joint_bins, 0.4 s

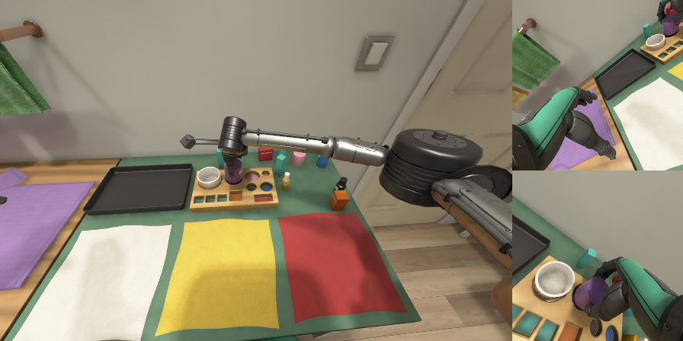R joints 88 17 -91 84 42 -71 76, 600 27 868, 5 1 -100, 100 0 5, 50, tips 15 11 124, 24 76 125, 6 77 125, -10 43 56, -22 42 51. L joints 107 125 -83 136 89 -67 11, 330 432 1009, -1 1 -100, -100 0 1, 96, tips 15 12 123, 21 -106 124, 4 -106 125, -13 -107 122, -28 -104 102. Torso joints 227. Base. Head -5 36. Camera 150 -7 1281, 71 -7 -70, -9 -100 1

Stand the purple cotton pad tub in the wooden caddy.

125 127 127 124 126 132 128 95 128 128 128 128 128 128 128 128 128 128 128 128 128 128 128 128 128 128 128 128 128 128 255 128 128 128 128 128 128 128 128 128 128 128 128 128 128 128 128 128 128 128 128 128
